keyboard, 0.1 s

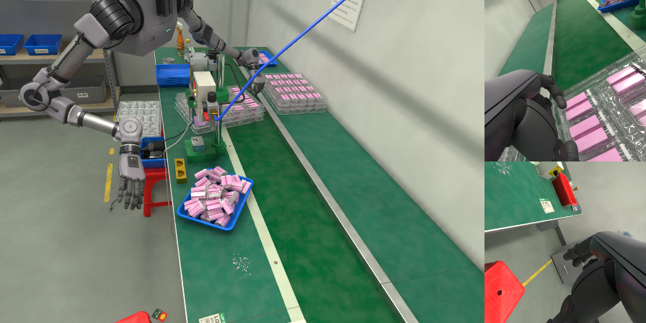R -313 740 725, -29 89 -34, 57 -12 -82, 96, tips 15 -12 123, 26 105 124, 5 106 125, -16 106 122, -40 102 103. L 122 792 1662, -11 99 -9, -51 2 86, 28, tips 16 -17 108, 24 -76 109, 5 -43 74, -11 -40 66, -27 -38 60. Base. Camera 912, 5 61 79, 100 -8 0

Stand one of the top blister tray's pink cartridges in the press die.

L> a2 f10 s1 q2 j2
